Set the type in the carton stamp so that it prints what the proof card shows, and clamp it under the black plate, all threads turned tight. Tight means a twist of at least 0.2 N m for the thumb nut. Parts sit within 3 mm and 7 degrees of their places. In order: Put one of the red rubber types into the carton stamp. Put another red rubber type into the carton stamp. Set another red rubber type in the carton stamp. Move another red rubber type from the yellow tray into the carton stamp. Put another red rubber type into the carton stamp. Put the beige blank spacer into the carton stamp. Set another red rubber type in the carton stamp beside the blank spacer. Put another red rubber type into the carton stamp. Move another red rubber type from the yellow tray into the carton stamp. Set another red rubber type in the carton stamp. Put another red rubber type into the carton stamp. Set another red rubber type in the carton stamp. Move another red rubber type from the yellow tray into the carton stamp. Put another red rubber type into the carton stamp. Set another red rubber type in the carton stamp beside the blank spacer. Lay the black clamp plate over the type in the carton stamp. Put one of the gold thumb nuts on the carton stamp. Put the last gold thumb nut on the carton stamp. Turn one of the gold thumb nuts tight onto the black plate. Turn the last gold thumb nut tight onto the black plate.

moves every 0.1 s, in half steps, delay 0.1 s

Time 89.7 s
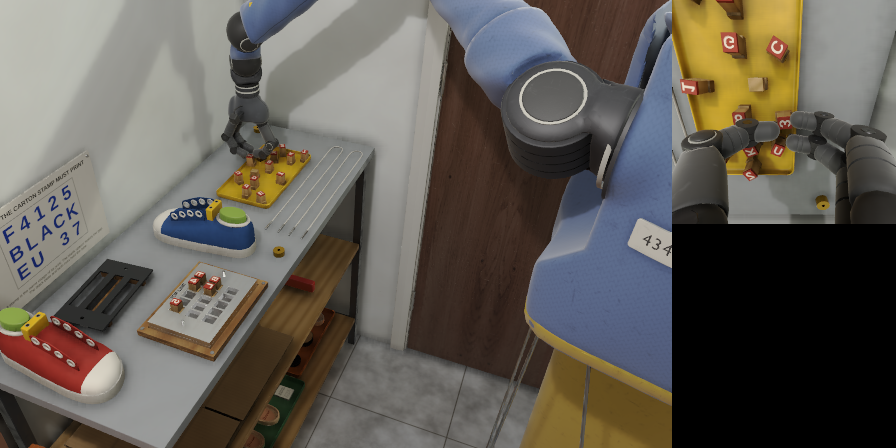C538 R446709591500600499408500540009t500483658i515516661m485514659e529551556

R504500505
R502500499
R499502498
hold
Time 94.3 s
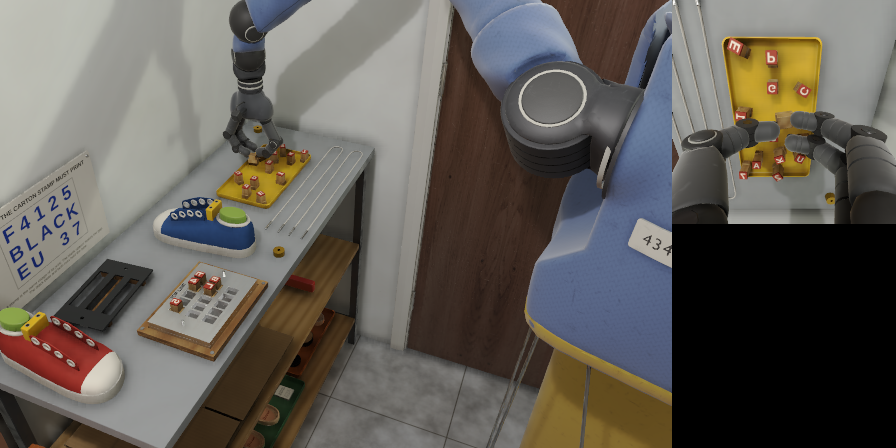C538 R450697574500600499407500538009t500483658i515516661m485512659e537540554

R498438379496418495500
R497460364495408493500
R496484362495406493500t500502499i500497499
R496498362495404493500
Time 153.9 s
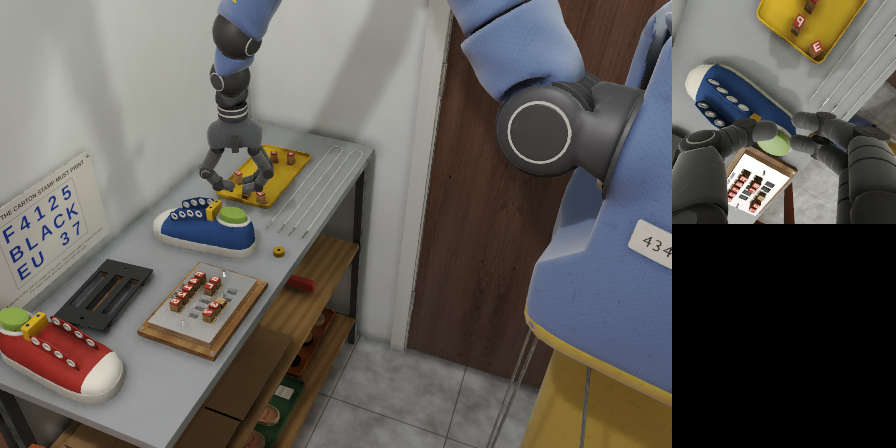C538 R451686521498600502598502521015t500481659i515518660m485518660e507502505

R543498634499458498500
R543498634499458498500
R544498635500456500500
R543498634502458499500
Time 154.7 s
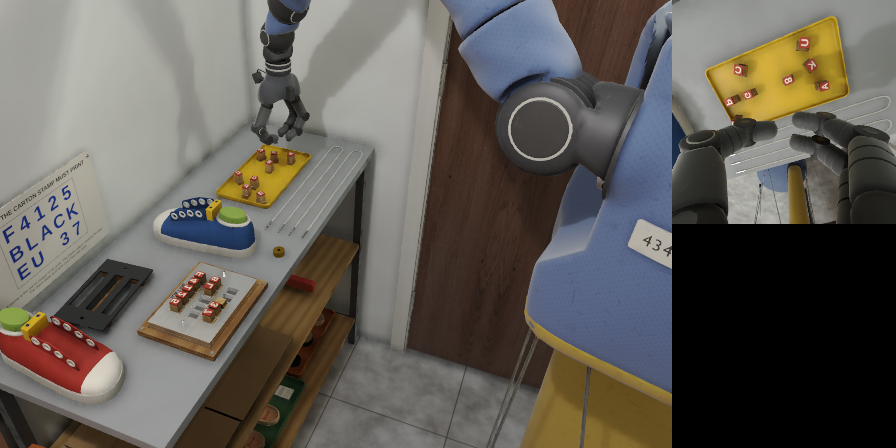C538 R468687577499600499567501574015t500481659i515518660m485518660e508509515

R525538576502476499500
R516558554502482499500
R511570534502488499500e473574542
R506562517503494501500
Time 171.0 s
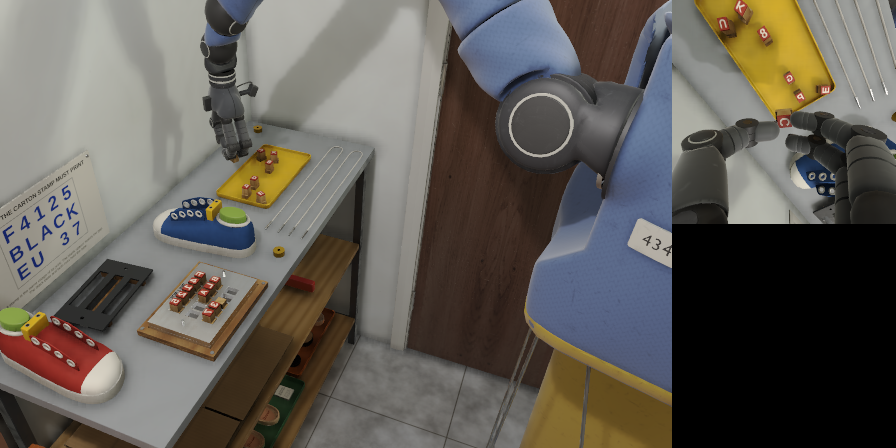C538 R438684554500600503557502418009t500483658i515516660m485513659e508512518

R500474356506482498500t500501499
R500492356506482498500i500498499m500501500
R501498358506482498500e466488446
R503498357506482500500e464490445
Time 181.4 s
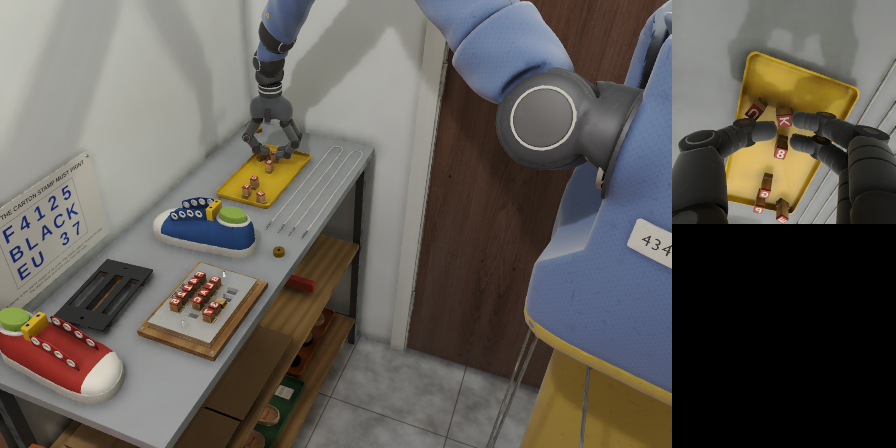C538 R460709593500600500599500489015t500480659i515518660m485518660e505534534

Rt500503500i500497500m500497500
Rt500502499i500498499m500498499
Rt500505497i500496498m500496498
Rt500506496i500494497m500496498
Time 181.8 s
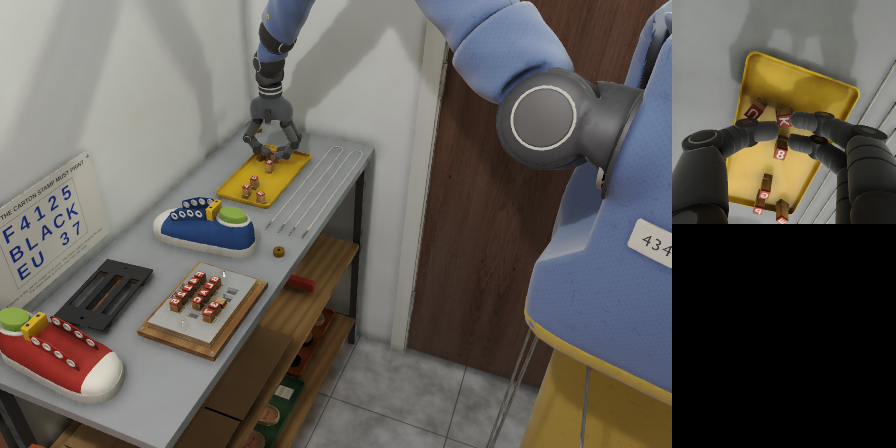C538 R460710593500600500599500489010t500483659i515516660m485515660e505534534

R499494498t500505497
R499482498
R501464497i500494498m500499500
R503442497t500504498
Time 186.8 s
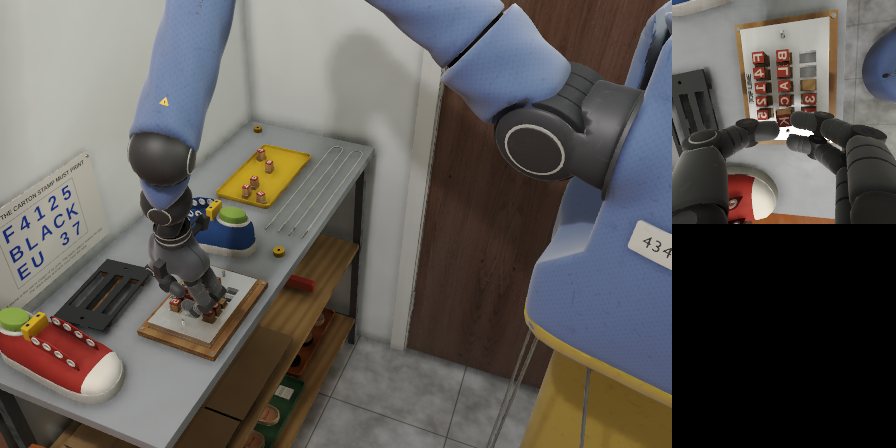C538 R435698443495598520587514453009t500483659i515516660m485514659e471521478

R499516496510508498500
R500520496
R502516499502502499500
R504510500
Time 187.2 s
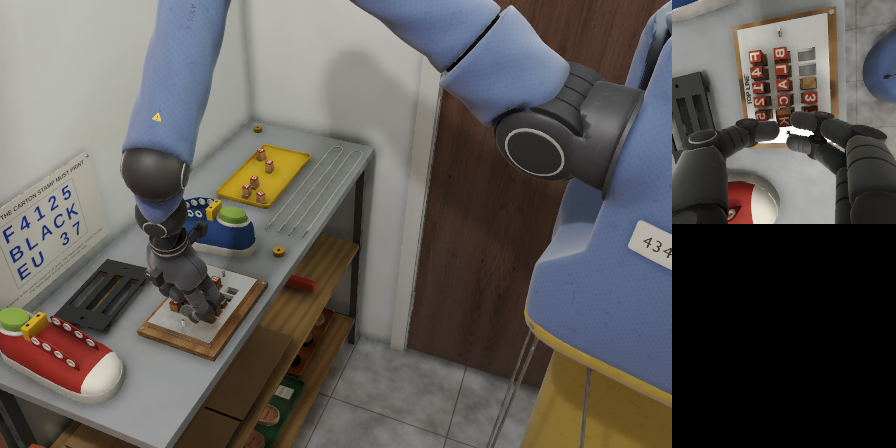C538 R435701443497597525586515451009t500483659i515516660m485514659e467525474

R506506498
R504504494
R503504497498500501500
R501504504489500498500
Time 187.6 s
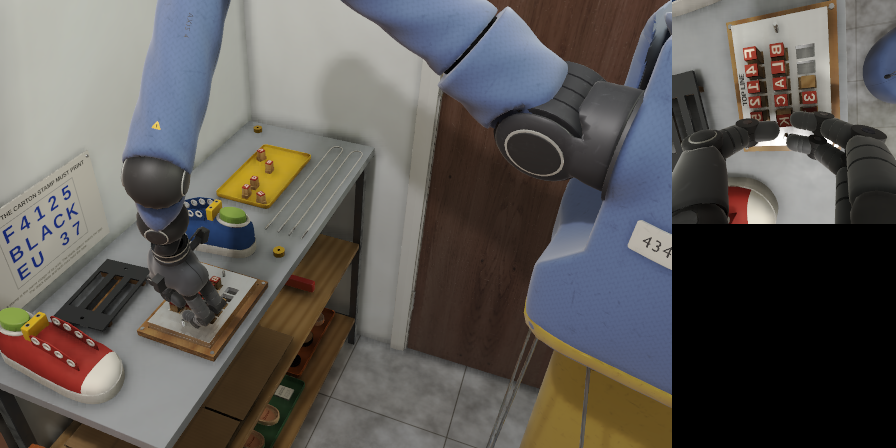C538 R435704442497597525586515451009t500483659i515516660m485514659e465527473

R501502508478500493500
R500502511472500494500
R500502511472500494500
R502500506483500496500
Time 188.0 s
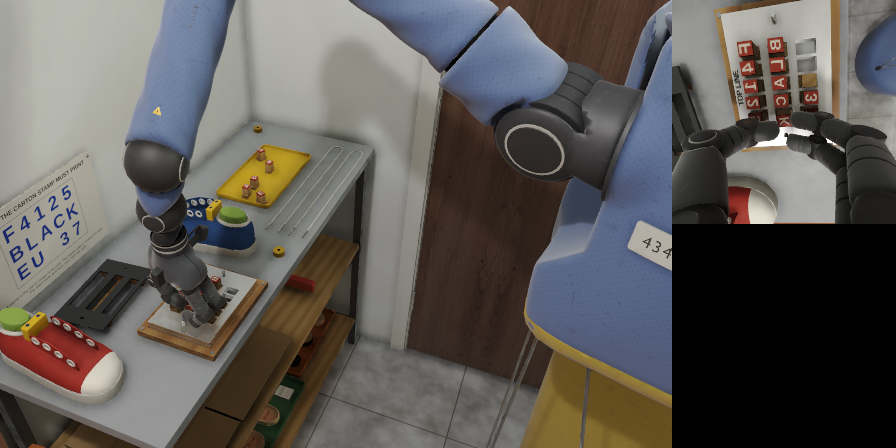C538 R435705443500599512586506449009t500483659i515516660m485514659e470528485

hold
hold
hold
R503496503498500501500
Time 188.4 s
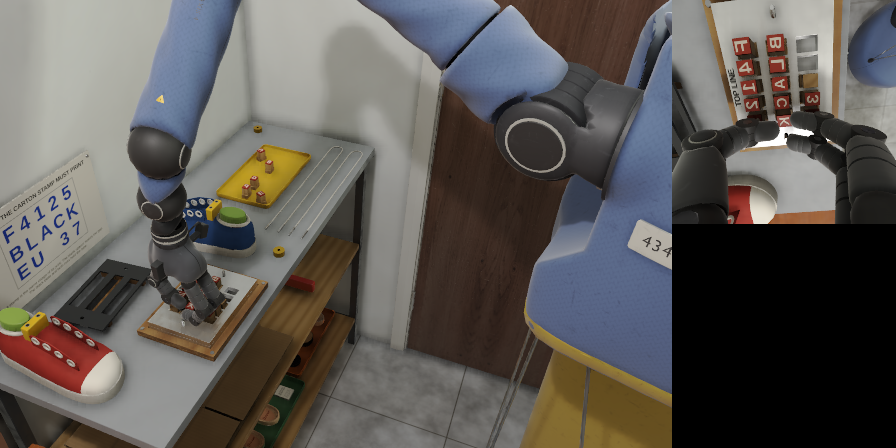C538 R435706443502600505586501449009t500483659i515516660m485514659e472529490

hold
Rt500501500i500498499
Rt500500501i500499500
Rt500498500i500502500m500502500
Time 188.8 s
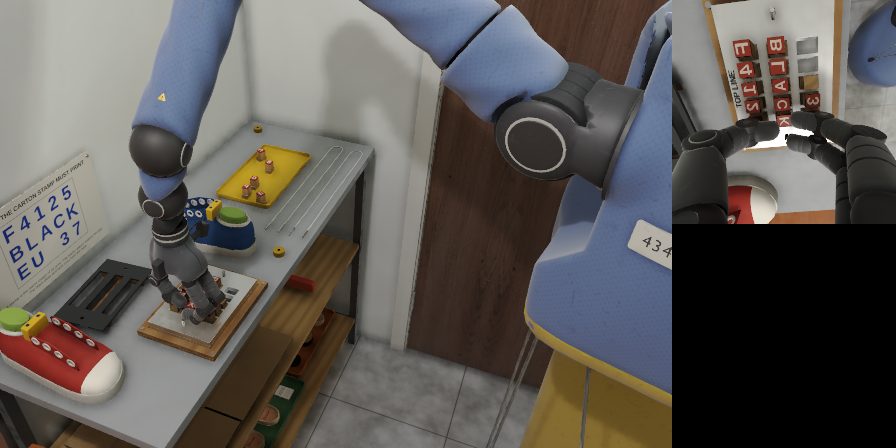C538 R435705444502600504586500449009t500483659i515516660m485514659e472528491

Rt500497499i500503500m500503500
Rm500503500
Ri500501500
R503488501t500501500i500499499
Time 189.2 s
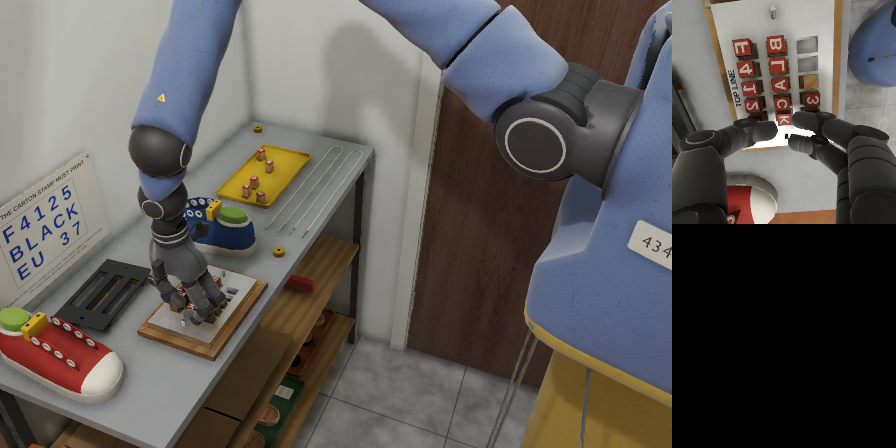C538 R435705443502600504586500449014t500481659i515518660m485516660e472529491

R503474501
R505452513500508500500i500499500
R510434532500518500500e542450509
R516426563500534500500
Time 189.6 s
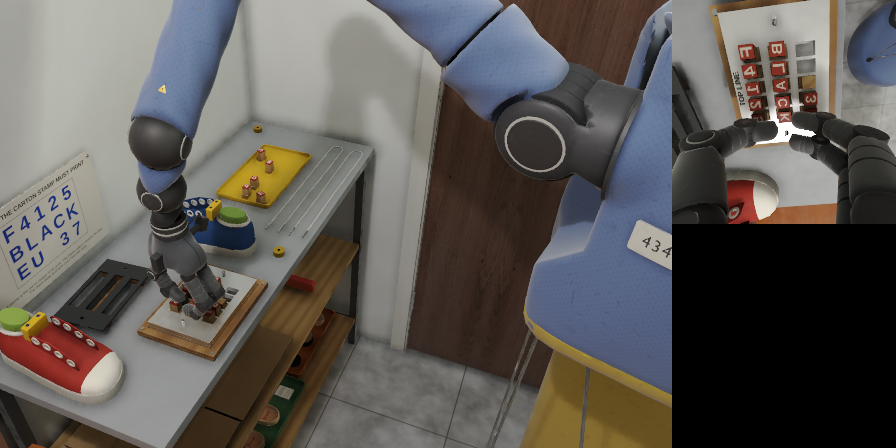C538 R435701444502600504585500447014t500481659i515518660m485517660e475524492

R521428593500550500500
R524448617498562501500
R526474627498570501500e564480561
R526492629500572500500e553492555
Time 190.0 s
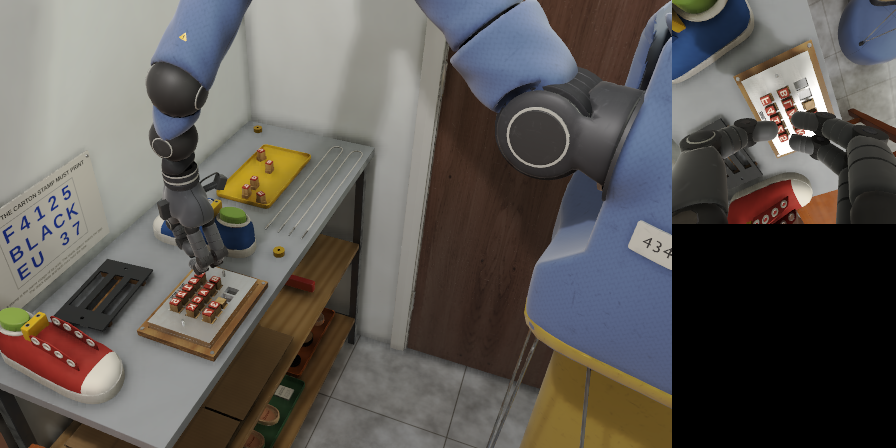C538 R439687462502600502562500422013t500481659i515518660m485517660e492512501

R526498629500572500500e551498553
R528498628500572500500
R529496630500572500500
R527496631501572502500
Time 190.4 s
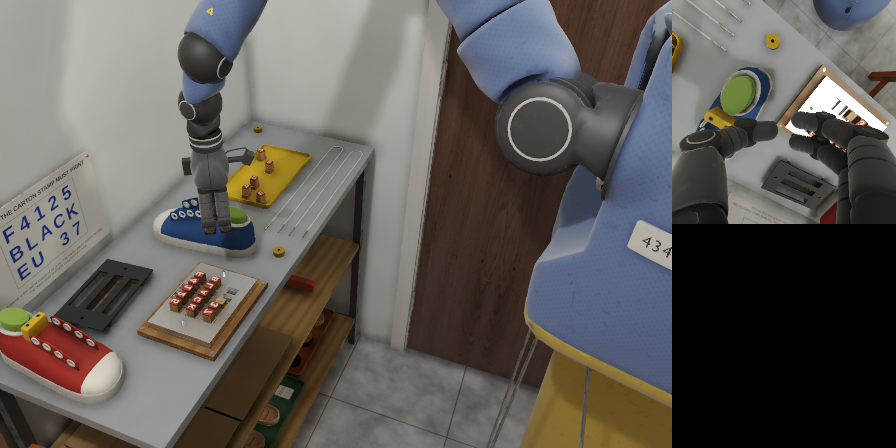C538 R444687490502600500513499401013t500481659i515518660m485517660e505510513

R528498628501570502500
R526498627503570501500
R526496627503570501500
R524500617503566501500
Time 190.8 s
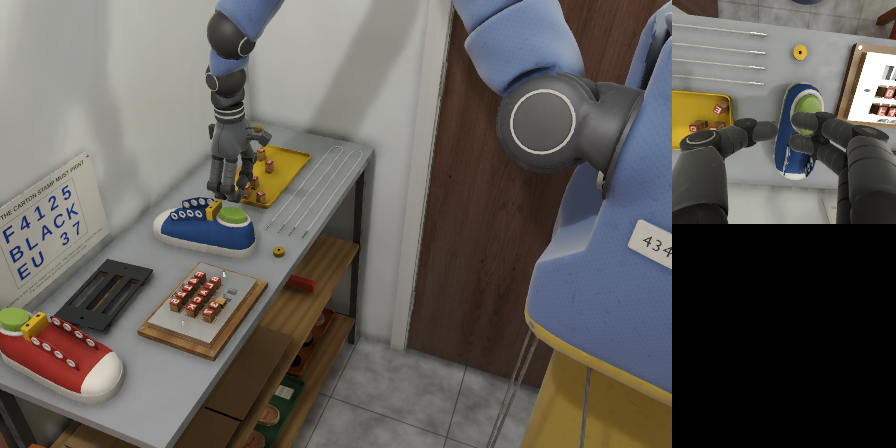C538 R450686518501600498461499408013t500481659i515518660m485517660e518511524

R522506603502558499500
R518520585502548499500
R513542568503538501500
R510558548503526501500
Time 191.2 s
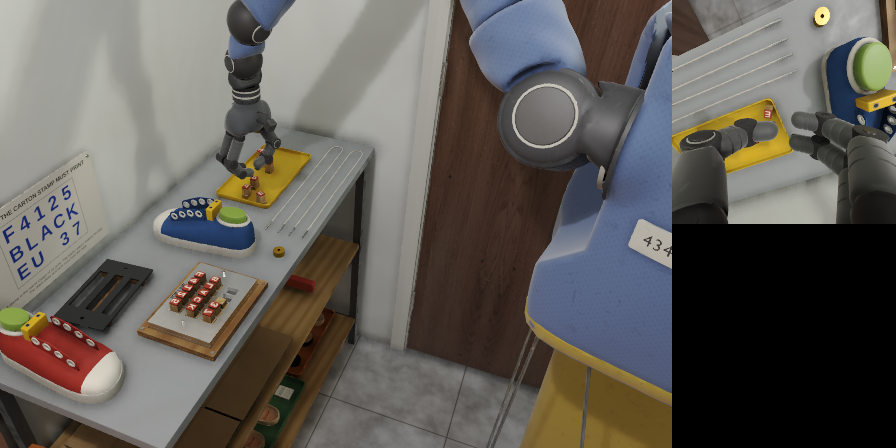C538 R455689540500600499426499433013t500481659i515517660m485517660e526515533

R506566528503516501500
R503556514503510501500
R503540501
R502518499
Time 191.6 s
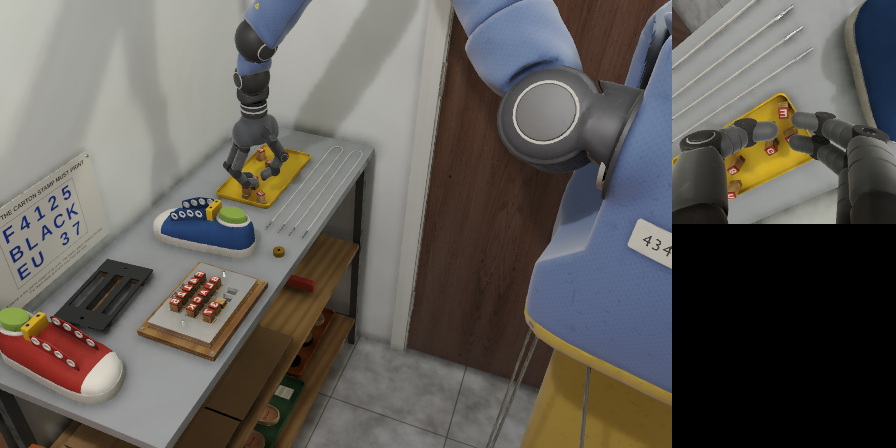C538 R456702548500600499417499445013t500481659i515517660m485517660e523525539

R503506497
R501498497500500500500
hold
hold
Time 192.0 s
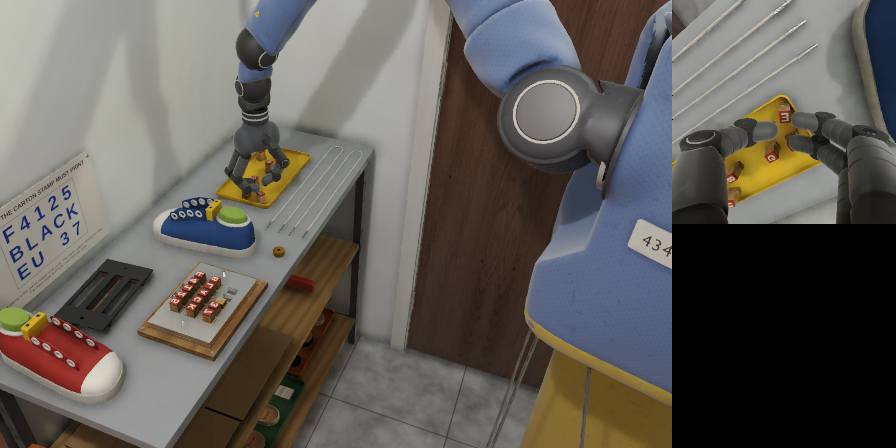C538 R456705548500600499416500445013t500481659i515517660m485517660e521526539

hold
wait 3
R500498496
hold
hold
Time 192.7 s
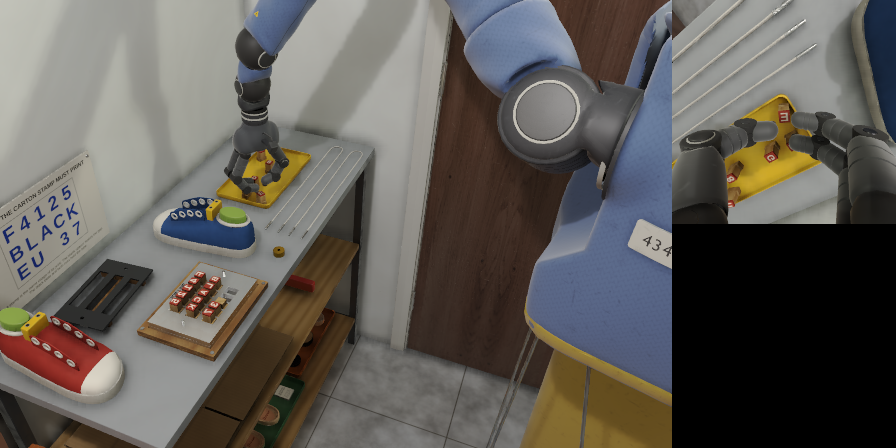C538 R456705548500600499416500445013t500481659i515517660m485517660e521526539

hold
R502506499500498500500
R501514497500496500500
R501518497
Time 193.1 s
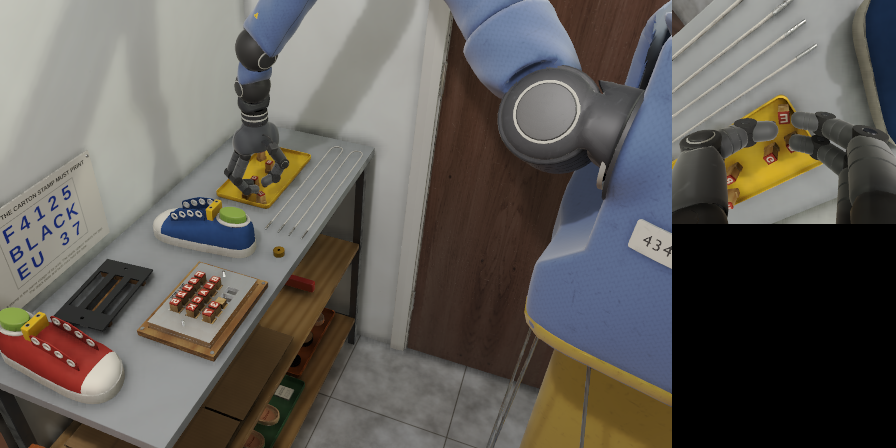C538 R456706548500600499417500444013t500481659i515517660m485517660e521527539

R499514498
R501508497
R501504497t500503500i500496500m500496501
Rt500503499i500497499m500498500
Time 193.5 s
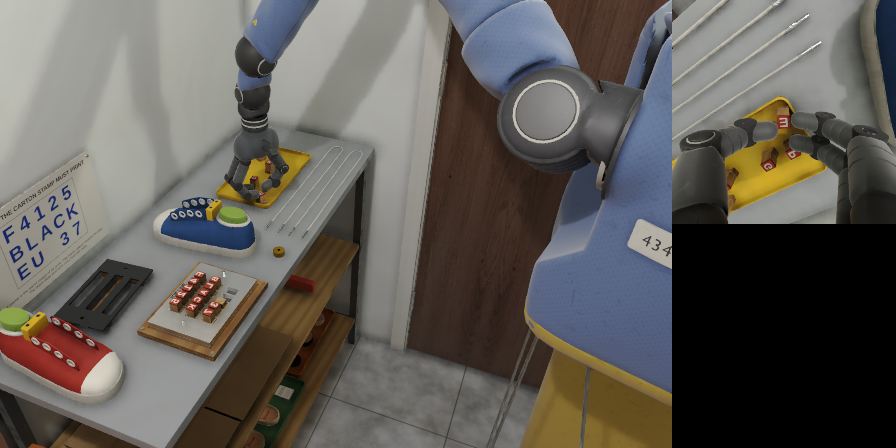C538 R456709548500600499417500444013t500482659i515517660m485517660e519529540

Rt500502500i500497500m500498500
Rt500503499i500497499m500497499
Rt500505497i500495498m500496498
Rt500505497i500495497m500496498
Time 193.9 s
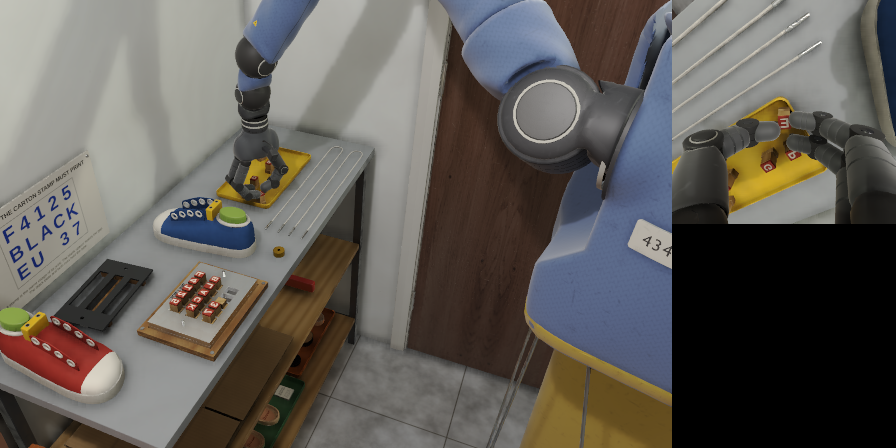C538 R456710548500600499417500444008t500484658i515515660m485514660e519530540

R501494497t500505497i500494497
R501480497i500495498
R501462497500498500500t500503499
R503440497500496500500m500501501
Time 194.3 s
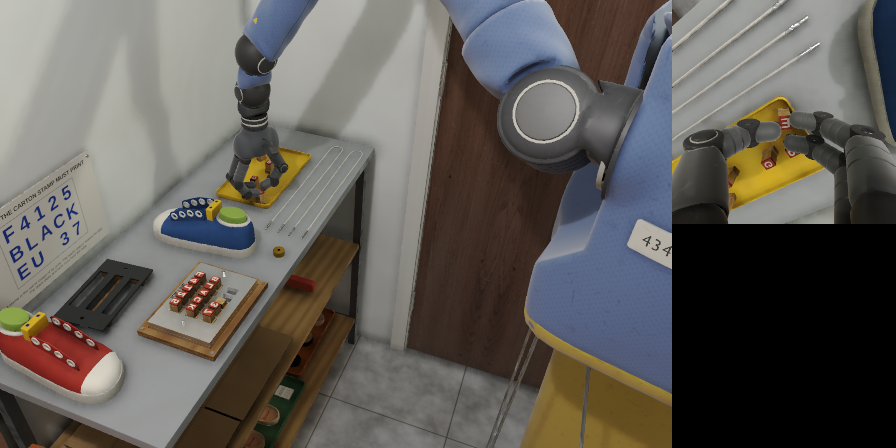C538 R456707548500600499417500444005t500485658i515516661m485511658e520529540

R502424493502492499500t500501500i500495498
R501416476502474499500i500496498e507446463
R501418457501452497500t500501500i500497498m500502501e495440448
R499432436502426495500t500500499
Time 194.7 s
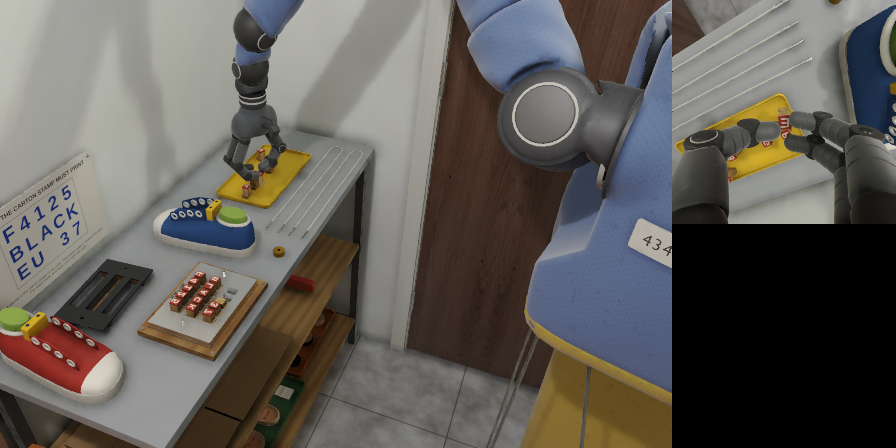C538 R456692545500600500426500433006t500485659i515515661m485511659e525518535

R499448419502404495500
R499470408504394494500i500498499
R500488406505392496500t500501500
R500498406505392496500t500502500i500498499
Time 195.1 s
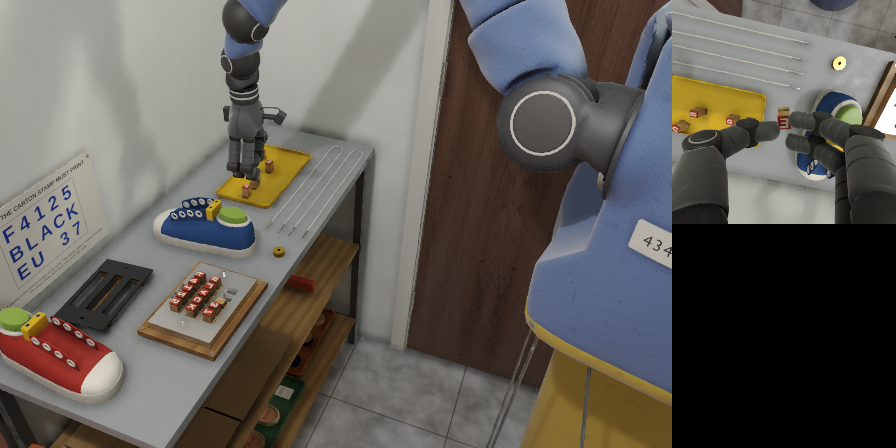C538 R455682528502600504487505401007t500484658i515514660m485513659e520505519

R501498408506390498500t500502499i500497499m500499500
R503496407506390500500
R503496409505392502500t500502499
R503496409506392504500e475488456
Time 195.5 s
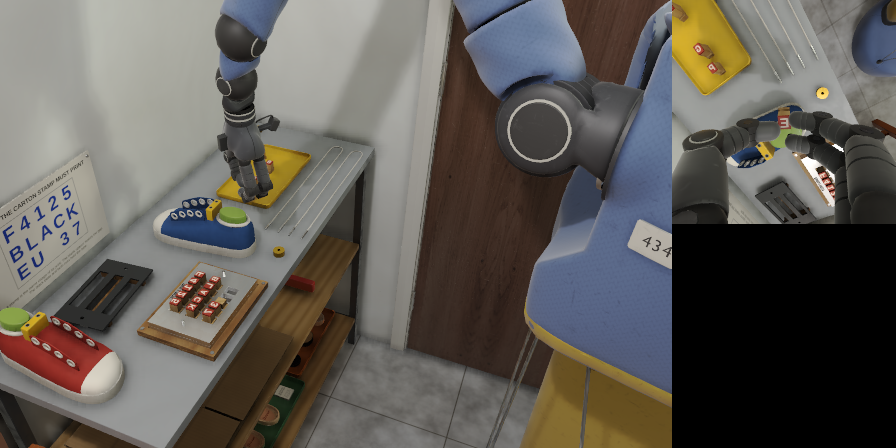C538 R455682508498599510563509423007t500484659i515515660m485512659e511499505

R503498409504390505500e479490461
R504498411504390505500m500501500
R504498411502390506500
R503496413500392506500t500501500i500498499
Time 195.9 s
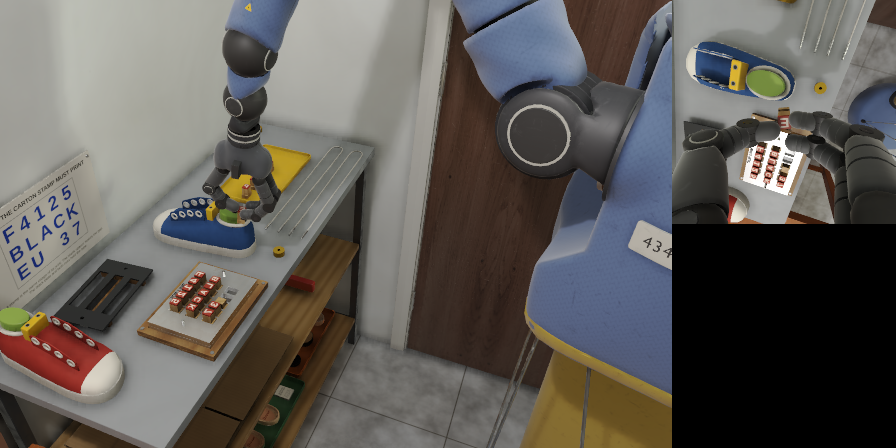C538 R455683489488599508599513493007t500484659i515515660m485512659e508495496

R502496416500394506500
R502496422498402507500e492508507
R503502430498414507500t500501499e489514511
R502516444498430505500e477528519
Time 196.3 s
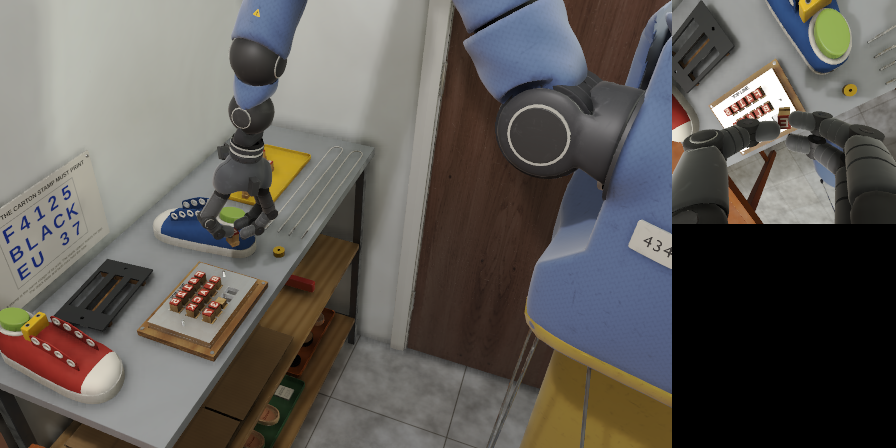C538 R454682473482598498581516556007t500484659i515514660m485513659e507495495

R501534457497446503500e464542523
R501552474496464501500e449556524
R502562484496478501500
R503548492
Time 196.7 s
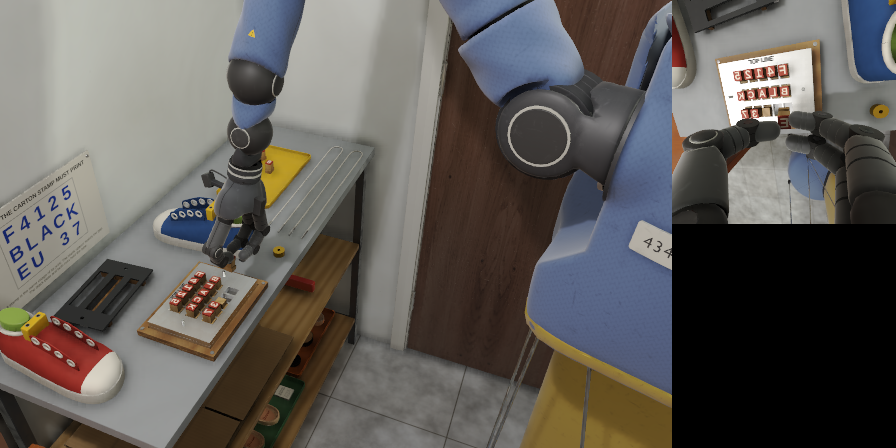C538 R454692462483598489549518585007t500484659i515515660m485513659e500502497

R503530497
R504510499501500502500
R504500500
hold
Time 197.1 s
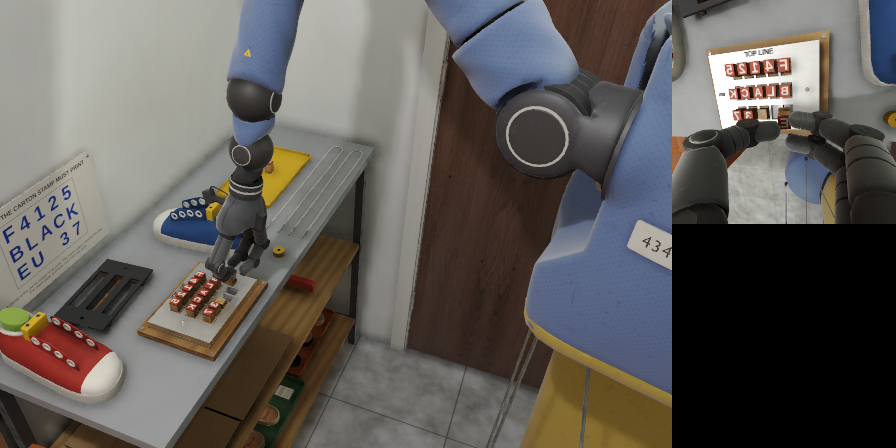C538 R454698461482598488547519586007t500484659i515515660m485513659e494509500

hold
hold
hold
hold
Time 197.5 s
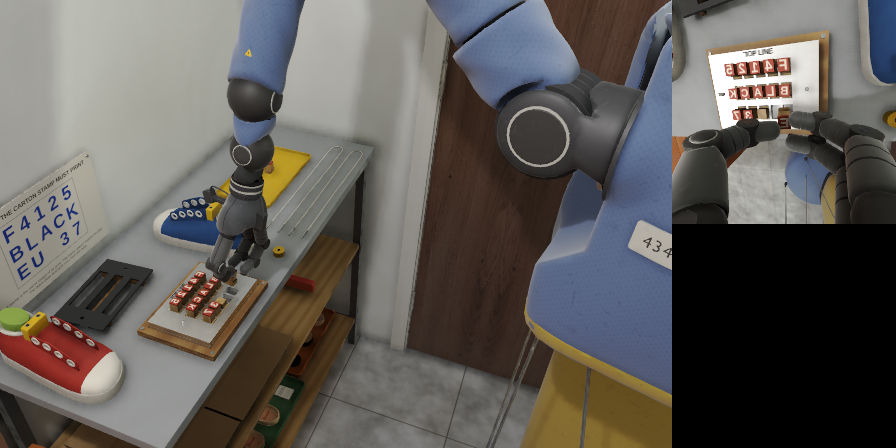C538 R454698462482598488547519586007t500484659i515515660m485513659e494509500

R504498500
hold
hold
R503496501
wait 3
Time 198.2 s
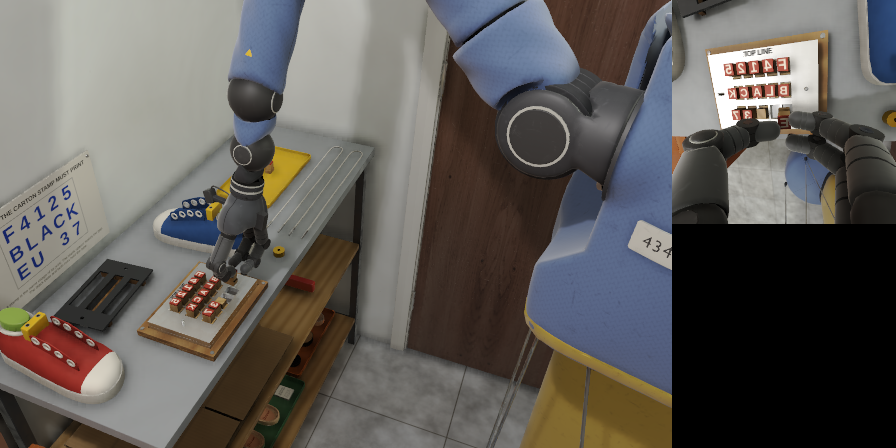C538 R454698462482598488547519586007t500484659i515515660m485513659e494509500

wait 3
R502508499500498504500
R502518499501498508500
R502520499
R503514501501500504500
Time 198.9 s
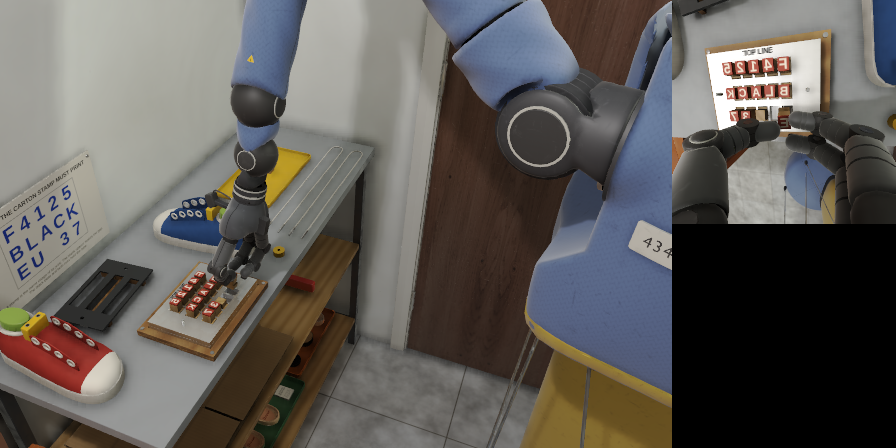C538 R454701462479597488546520587007t500484659i515515660m485513659e493511501

R504510500
R507508502
R507506502
R507504502
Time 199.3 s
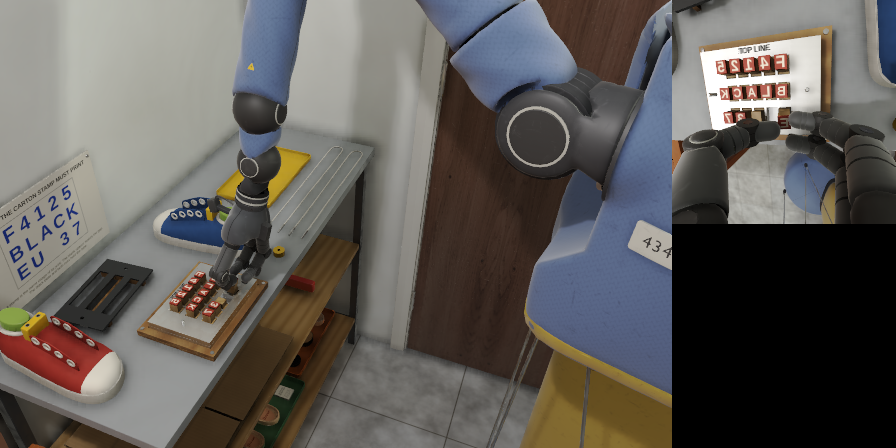C538 R455703462478597489545520587007t500484659i515515660m485513659e491514502

R502504499507500491500
R496504495514500480500
R491506493517500476500t500502499
R493506492515500479500
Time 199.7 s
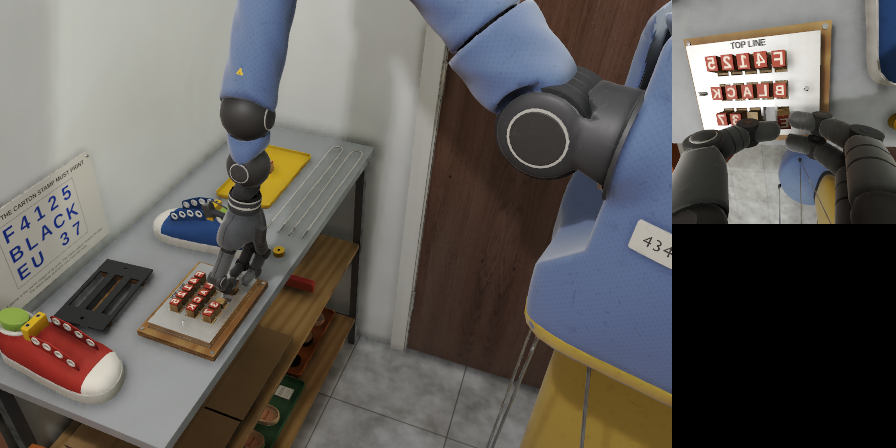C538 R454705461487599494547511588007t500484659i515514660m485513659e487515499

R496502495509500486500
hold
hold
hold
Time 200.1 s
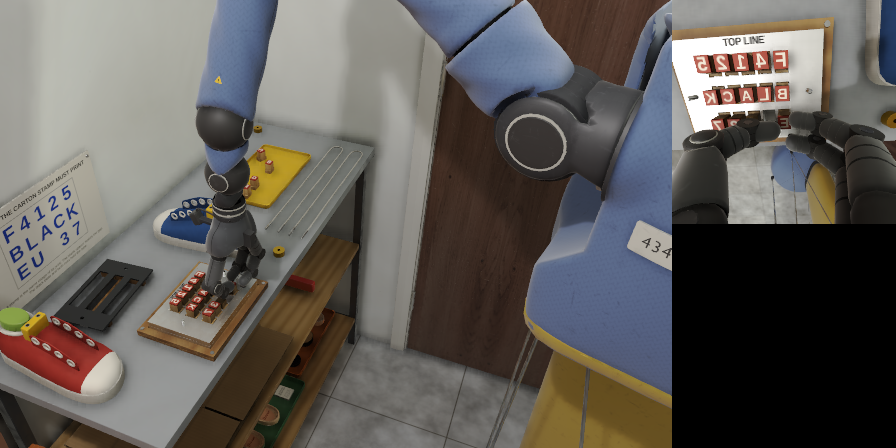C538 R453706461496600500547502588007t500484659i515515660m485513659e482517493

Rt500501499
Rt500501500i500499500
Rt500499500i500501500m500501500
Rt500498500i500502500m500503500
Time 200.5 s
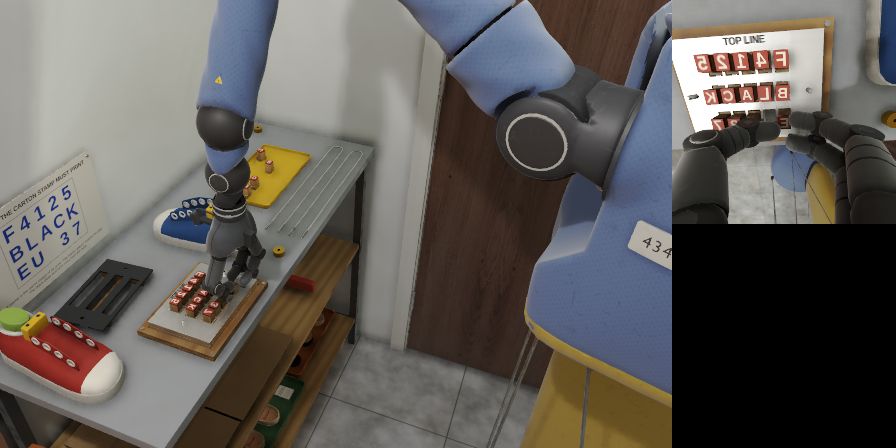C538 R453706461496600500547502588007t500484659i515515660m485513659e482517493

Rt500497500i500503500
Ri500502500m500503500
R503494501t500498500i500502500m500503501
R503482501
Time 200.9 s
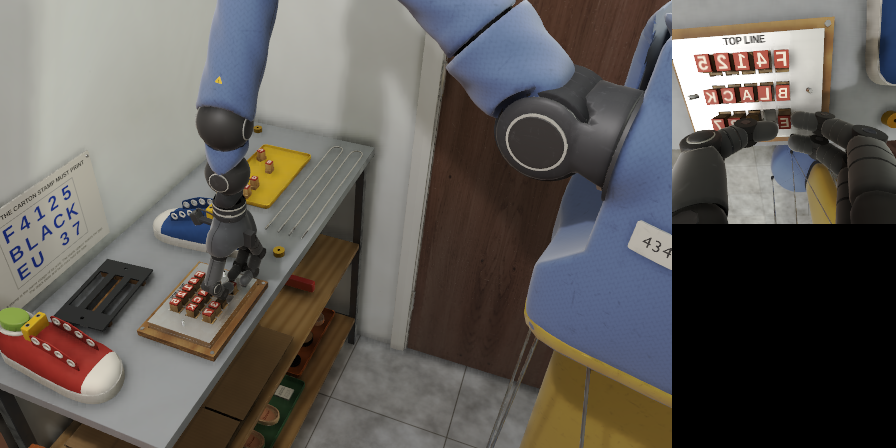C538 R453706461496600500547502588013t500481659i515517660m485516660e482517493

R504464505
R503442520500502500500e538454492
R500426545500504500500e554440494
R500430577500508500500
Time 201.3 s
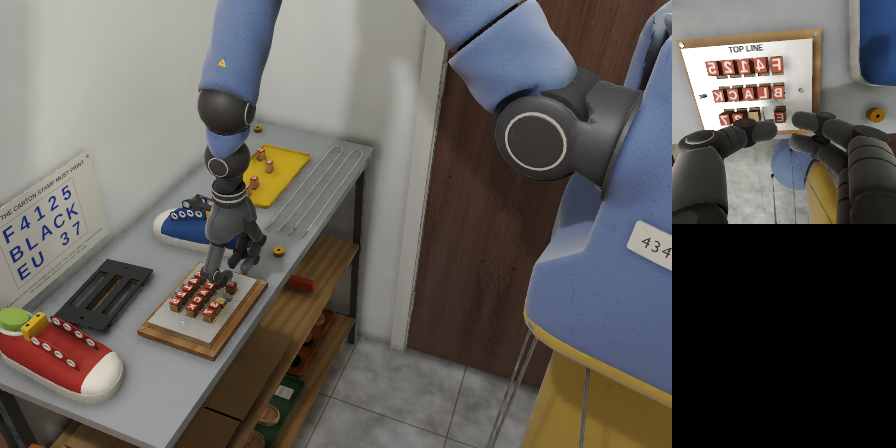C538 R454697464496600500548502588015t500481659i515518660m485518660e487510492

R501446607500510500500
R499470625499510498500
R498490634499512498500
R498498634501512497500
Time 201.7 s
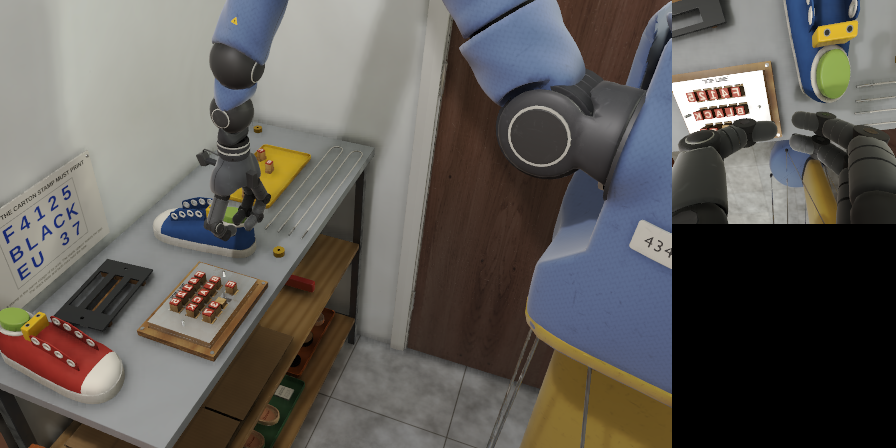C538 R453688487496600500554502584015t500481659i515518660m485518660e501500496

R500498633501512497500
R502496632502512499500
R502498632500512500500
R501498635502512499500
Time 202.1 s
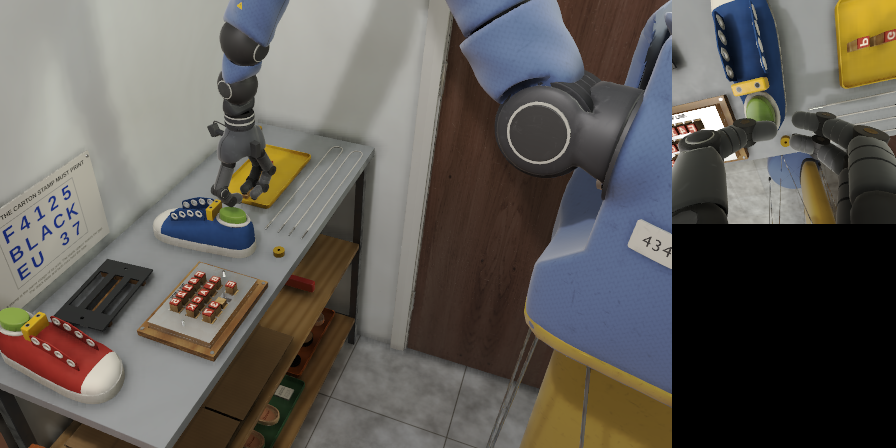C538 R453688515498600500561502579015t500481659i515518660m485518660e506501503

R498498634502512499500
R500498633502512499500
R500498633500512500500
R499498631500512500500
